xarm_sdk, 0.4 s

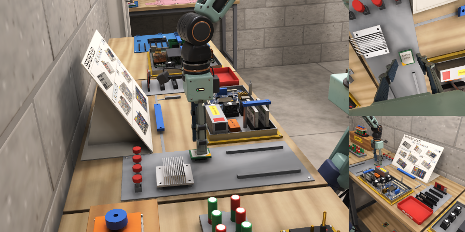R 513 63 52, 0 0 -100, -1 -100 0, 62. Base. Camera 643 953 511, -7 -91 -40, -99 10 -6
arm.set_servo_cartesian([513.5, 63.0, 51.6, 179.9, 0.0, -0.3])
arm.set_gripper_position(380)
base.move(0.0, 0.0, 0.0)

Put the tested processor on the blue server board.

arm.set_servo_cartesian([513.2, 62.4, 37.6, 180.3, -0.3, -0.3])
